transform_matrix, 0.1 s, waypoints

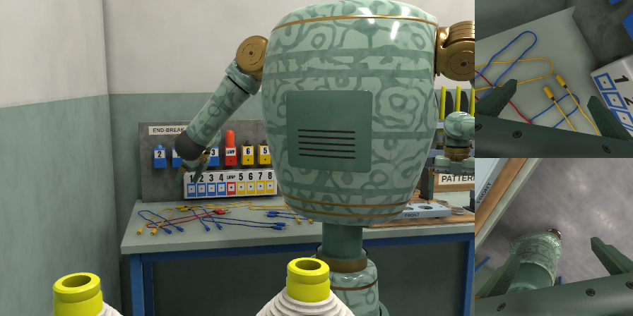R 362 -242 133, 0 0 -100, 0 -100 0, 110. L 285 650 112, 2 50 -87, 100 -5 -1, 110. Base. Camera -1039 -239 470, 88 45 -17, 45 -89 -1
right matrix: 1.000 0.000 0.000 0.362 0.000 -1.000 0.000 -0.242 0.000 0.000 -1.000 0.133; gripper: 0.110
left matrix: 0.052 0.998 0.017 0.285 0.865 -0.054 0.498 0.650 0.498 -0.011 -0.867 0.112; gripper: 0.110
base: 0.000 0.000 0.000

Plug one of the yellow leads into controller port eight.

right matrix: 1.000 0.000 0.000 0.362 0.000 -1.000 0.000 -0.242 0.000 0.000 -1.000 0.132
left matrix: -0.369 0.903 -0.220 0.285 0.781 0.429 0.454 0.650 0.505 -0.005 -0.863 0.087; gripper: 0.030
base: 0.000 0.000 -0.001
